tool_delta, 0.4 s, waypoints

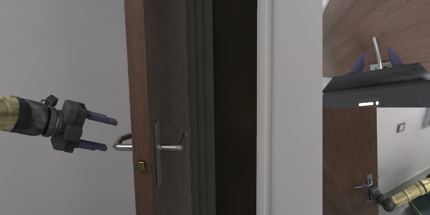R -143 234 935, 82 35 45, 43 -90 -8, 60. Camera 1271, -1 18 98, 100 4 0

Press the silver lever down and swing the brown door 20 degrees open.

R500500467500500500500
